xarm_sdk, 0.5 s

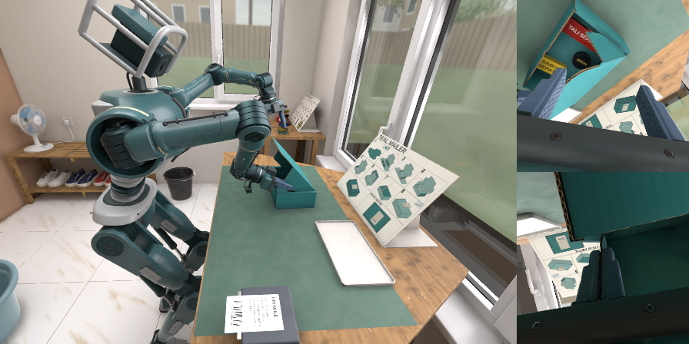R 524 -41 879, 91 -1 -41, 1 100 1, 2. L 512 193 1040, 30 -12 -95, 86 47 21, 80. Base. Camera 292 -807 1329, 13 89 -44, 99 -13 3
right.set_servo_cartesian([524.1, -40.8, 879.4, 179.0, 65.9, 178.3])
right.set_gripper_position(16)
left.set_servo_cartesian([512.1, 192.6, 1040.2, 167.4, 14.3, 115.5])
left.set_gripper_position(617)
base.move(0.0, 0.0, 0.0)

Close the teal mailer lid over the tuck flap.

right.set_servo_cartesian([524.3, -40.6, 878.4, 178.7, 65.5, 178.2])
right.set_gripper_position(0)
left.set_servo_cartesian([564.3, 105.3, 1039.3, 174.2, 0.2, 89.9])
left.set_gripper_position(586)
base.move(0.1, -0.1, 0.0)
